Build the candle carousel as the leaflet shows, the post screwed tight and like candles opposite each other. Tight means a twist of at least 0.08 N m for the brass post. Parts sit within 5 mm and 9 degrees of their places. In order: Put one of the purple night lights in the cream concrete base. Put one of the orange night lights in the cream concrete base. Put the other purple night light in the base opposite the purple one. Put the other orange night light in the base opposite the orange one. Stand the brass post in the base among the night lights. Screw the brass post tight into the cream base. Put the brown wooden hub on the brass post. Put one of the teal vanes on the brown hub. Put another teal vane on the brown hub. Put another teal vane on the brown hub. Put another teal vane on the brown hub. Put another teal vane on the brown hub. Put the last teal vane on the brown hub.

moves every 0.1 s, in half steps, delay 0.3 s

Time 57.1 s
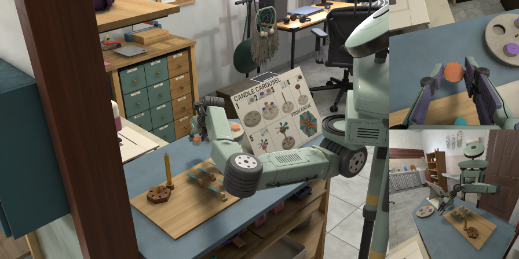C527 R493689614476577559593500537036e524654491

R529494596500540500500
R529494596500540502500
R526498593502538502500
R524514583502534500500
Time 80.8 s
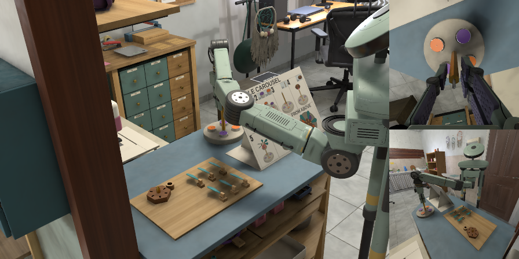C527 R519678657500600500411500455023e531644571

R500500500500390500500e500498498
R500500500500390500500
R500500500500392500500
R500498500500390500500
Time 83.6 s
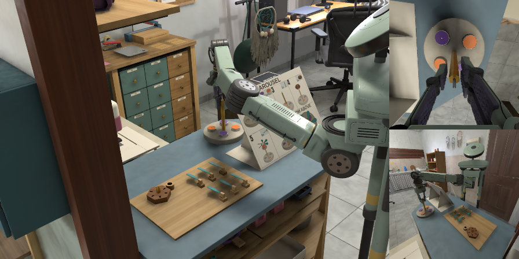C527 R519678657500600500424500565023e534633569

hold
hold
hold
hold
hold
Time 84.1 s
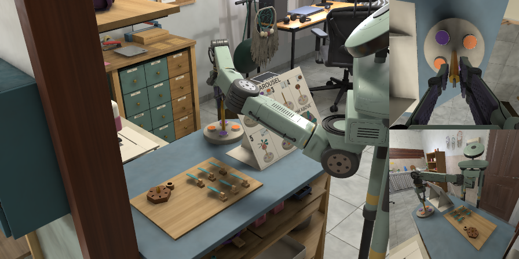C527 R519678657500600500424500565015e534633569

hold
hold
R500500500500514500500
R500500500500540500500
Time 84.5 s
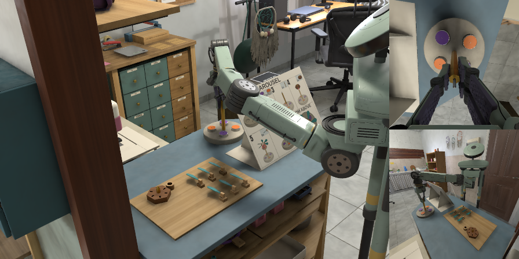C527 R519678657500600500424500565013e534633569

R500500500500568500500
R498500498500592500500
R498500498500604500500
R498500500500610500500
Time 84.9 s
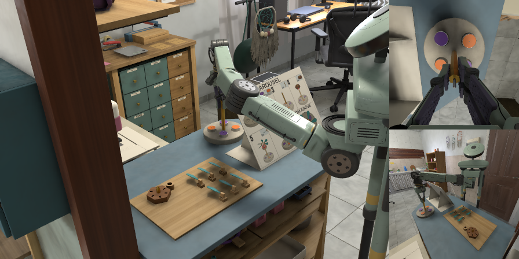C527 R519678657500600500433500574013e534633569

R500500500500612500500
R500500500500612500500
R500500500500610500500
R500500500500610500500
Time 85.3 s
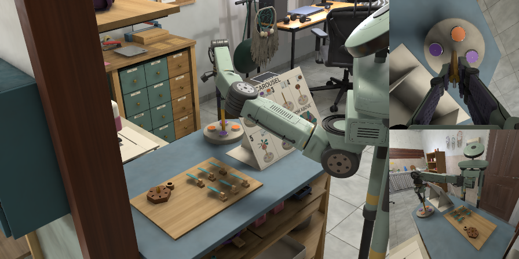C527 R519678657500600500497500600013e533636569

R500500500500610500500
R500500500500612500500
R500500500500612500500
R500500500500610500500
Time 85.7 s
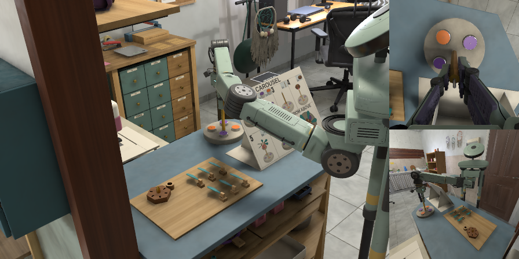C527 R519678657500600500576500565013e532638570

R500500500500610500500
R500500500500612500500
R500500500498612500500
R502500500500610500500
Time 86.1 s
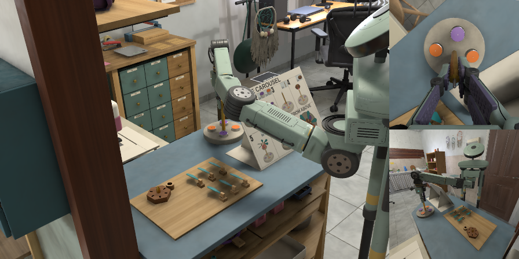C527 R519678657500600500600500491013e531640570

R502500500500610500500
R502500500500610500500
R502500500500610500500
R502500500500612500500
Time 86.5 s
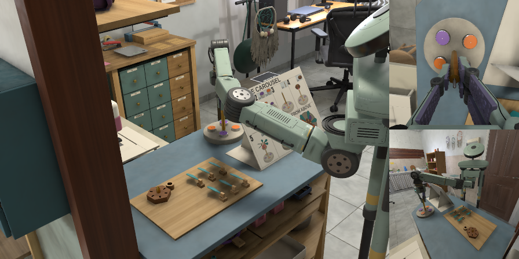C527 R519678657500600500570500429013e531641570

R502500500500610500500
R502500500498612500500
R502500498498612500500
R500500498500610500500
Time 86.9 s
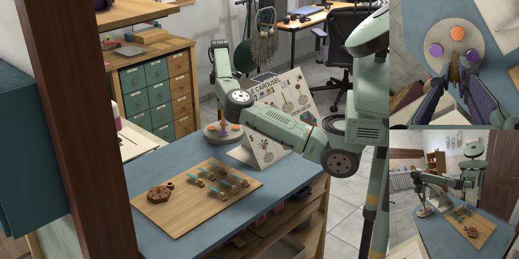C527 R519678657500600500489500401013e531643571

R500500498500600500500
R500500498500584500500
R500500498500556500510
hold
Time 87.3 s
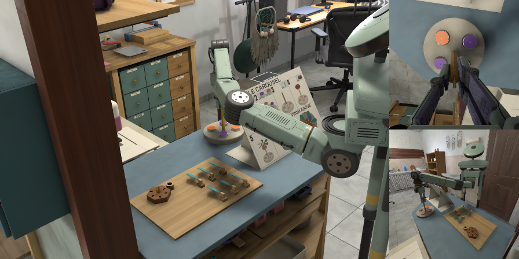C527 R519678657500600500428500431013e531644571

R500500498498506500500
hold
R500500502500500500500
hold
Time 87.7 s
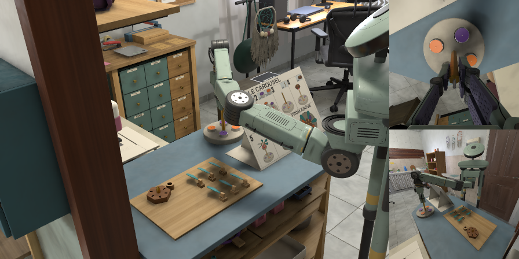C527 R519678657500600500405500467021e531644571

R500500500500486500500
R500500500500460500500
R500500500500432500500
R500500500500408500500
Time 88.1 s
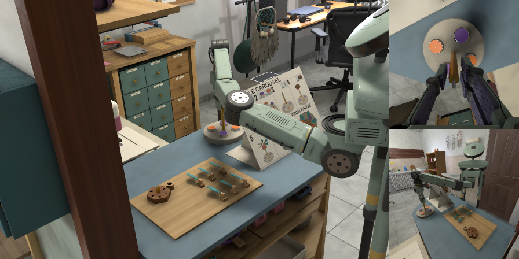C527 R519678657500600500405500468023e531644571

R500500500500394500500
R500500500500392500500
R500500500500392500500
R500500500500390500500e500502498
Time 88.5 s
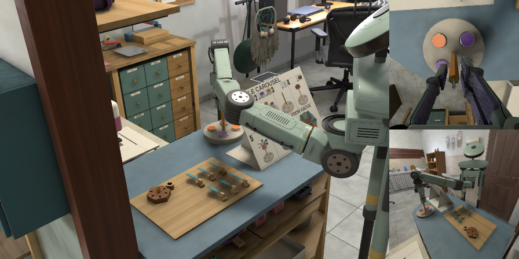C527 R519678657500600500429500430023e531643571

R500500500500390500500
R500500500500390500500
R500498500500388502500
R500500500500388502500
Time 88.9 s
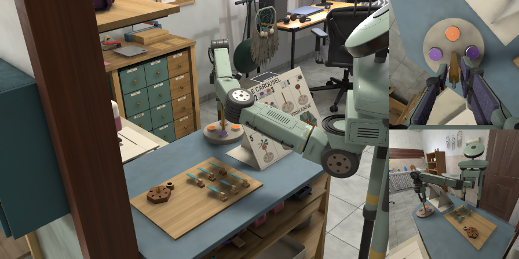C527 R519678657500600499509499400023e531643571

R500502500500390500500
R500500500502390500500
R500498500500390500500
R500500498500392500500
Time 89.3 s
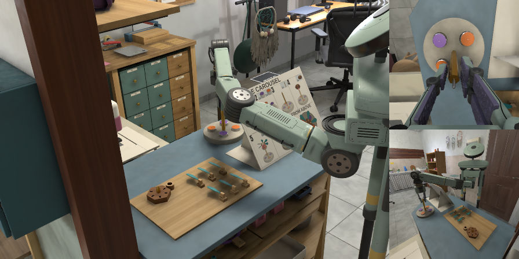C527 R519679657500600499577500436023e531641571

R500500500500390500500
R500500500500388500500
R500500500500388500500
R500500500500390500500
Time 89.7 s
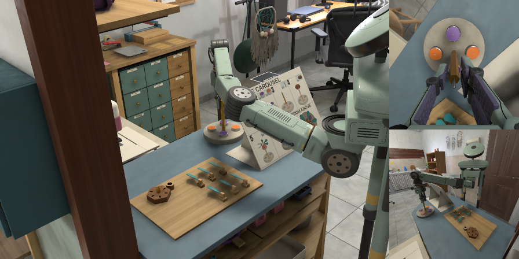C527 R519678657500600500600500500023e532640570

R500500500500390500500
R500500500500390500500
R500500500500388500500
R500500500500390500500
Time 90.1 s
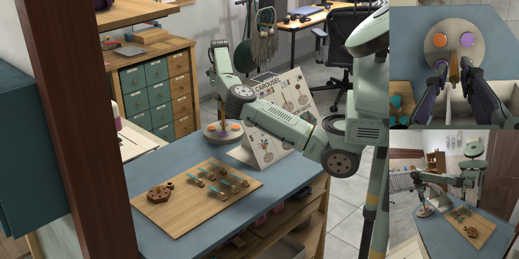C527 R519678657500600500570500571023e532638570

R500500500500390500500
R500500500500390500500
R500500500500398500500
R500500500500414500500
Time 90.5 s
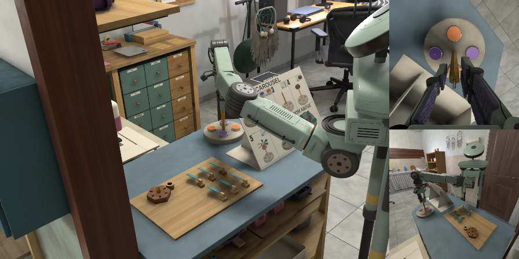C527 R519678657500600500488500599023e533635569

R500500500500444500500
R500500500500474500500
hold
hold
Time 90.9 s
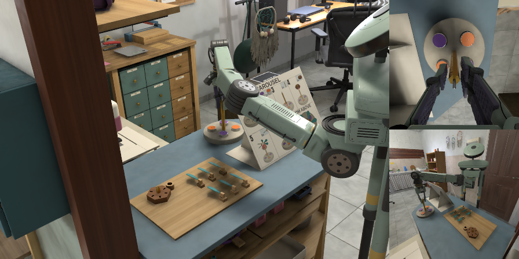C527 R519679657500600500433500574023e534633569

R500500500500500500477
hold
hold
hold
hold
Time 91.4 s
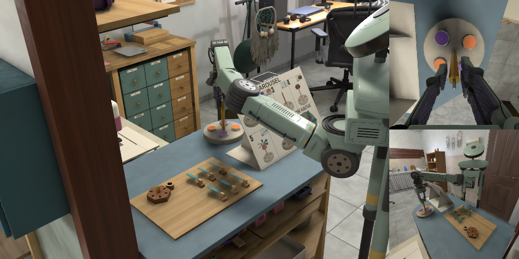C527 R519679657500600500424500566021e534633569

hold
hold
hold
R500500500500504500500
